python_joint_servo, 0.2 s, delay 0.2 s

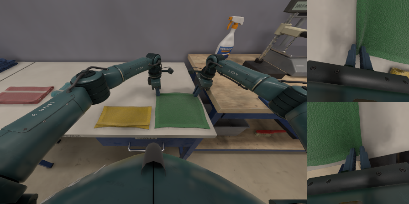R joints 77 37 -77 63 -94 86 -64, 587 -259 836, 1 15 -99, 100 -3 1, 11. L joints 83 -5 -88 36 -90 81 -51, 592 -29 836, 0 -14 -99, -100 3 0, 11. Torso joints 323. Base. Head 0 46. Camera 108 1 1253, 70 0 -72, 0 -100 0
right.servo_j([1.346, 0.641, -1.342, 1.094, -1.640, 1.496, -1.117])
right.gripper.move(0.011)
left.servo_j([1.453, -0.083, -1.532, 0.635, -1.568, 1.414, -0.894])
left.gripper.move(0.011)
torso.move(0.323)
base.move(0.000, 0.000, 0.000)
head.move(0.001, 0.799)

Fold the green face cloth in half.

right.servo_j([1.337, 0.651, -1.343, 1.110, -1.637, 1.493, -1.114])
right.gripper.move(0.004)
left.servo_j([1.445, -0.067, -1.535, 0.670, -1.570, 1.409, -0.877])
left.gripper.move(0.003)
head.move(-0.001, 0.798)
